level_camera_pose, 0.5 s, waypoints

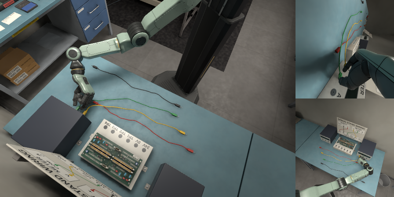R -342 760 322, -46 54 -71, 87 12 -47, 10, tips 19 36 149, 21 77 150, 8 52 87, -13 48 79. Base. Camera 816, 4 90 44, 100 -4 0
R414690330454554429587512453010t500500500i500500500m500500500r500500500 B500500500

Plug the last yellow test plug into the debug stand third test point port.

R451685327470579447567478429009i500499500m499501503
